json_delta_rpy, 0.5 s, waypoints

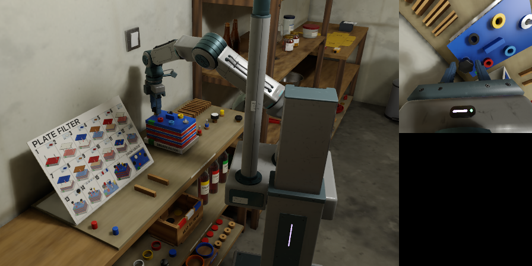R 281 596 161, 0 0 -100, -73 -68 0, 46. Base. Camera -1087 78 833, 85 20 -48, 23 -97 0

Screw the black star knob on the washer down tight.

{"arm": {"position": {"x": 0.2, "y": -0.9, "z": -0.2}, "rotation": {"roll": -0.1, "pitch": -0.1, "yaw": 62.8}}}
